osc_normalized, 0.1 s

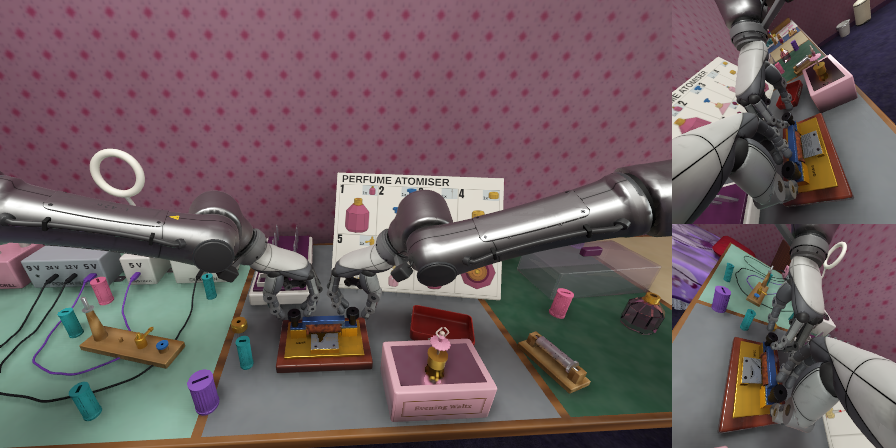R 597 -60 893, -1 -1 -100, 51 86 -1, 30, tips 15 27 134, 26 74 135, 6 74 135, -11 44 69. L 599 56 893, 1 1 -100, -32 95 0, 32, tips 15 -26 134, 26 -74 135, 6 -75 135, -11 -43 71. Base. Camera 146 -5 1300, 90 -4 -44, -5 -100 0

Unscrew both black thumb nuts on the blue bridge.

[0.003, 0.001, 0.000, 0.003, 0.001, -0.269, 0.41, 0.000, 0.000, 0.000, 0.000, 0.000, 0.000, 0.000, 0.000, 0.000, 0.000, 0.000, 0.000, 0.002, -0.002, -0.004, 0.000, 0.003, -0.269, 0.38, 0.000, 0.000, 0.000, 0.000, 0.000, 0.000, 0.000, 0.000, 0.000, 0.000, 0.000, 0.000, 0.000, 0.000, 0.000]
